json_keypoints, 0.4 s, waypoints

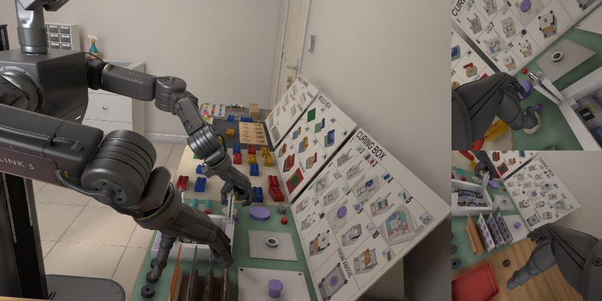R 519 -485 166, 0 0 -100, 87 49 0, 81, tips 13 -10 103, 18 89 104, 3 90 105, -11 90 102, -24 88 86. L 604 -94 39, 0 0 -100, -99 -11 0, 13, tips 15 -21 91, 14 -57 92, 6 -37 62, -8 -34 55, -18 -33 50. Base. Camera 558 -903 515, 0 93 -36, 100 3 8
{"right": {"points": [519.2, -485.0, 286.3, 475.7, -509.7, 166.2, 563.1, -459.9, 166.4], "thumb": [12.6, -10.4, 103.3], "index": [17.7, 89.0, 104.3], "middle": [3.3, 89.6, 105.3], "ring": [-10.5, 89.9, 102.2], "little": [-23.7, 87.9, 85.7]}, "left": {"points": [604.3, -93.8, 159.4, 587.6, -95.8, 39.5, 620.5, -92.0, 39.4], "thumb": [14.6, -21.1, 90.6], "index": [14.4, -56.9, 91.6], "middle": [5.5, -36.8, 62.1], "ring": [-8.2, -33.6, 55.4], "little": [-17.9, -32.5, 50.1]}, "base": [0.0, 0.0, 0.000]}

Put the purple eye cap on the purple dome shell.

{"right": {"points": [519.2, -485.1, 286.5, 475.7, -509.8, 166.4, 563.1, -460.0, 166.6], "thumb": [12.5, -10.3, 103.3]}, "left": {"points": [604.7, -93.7, 115.9, 588.2, -95.7, -4.1, 621.3, -92.0, -4.0], "thumb": [14.7, -20.9, 91.0], "middle": [5.5, -36.8, 61.7], "ring": [-8.2, -33.7, 55.2], "little": [-17.4, -32.5, 49.4]}, "base": [0.0, -0.1, 0.000]}
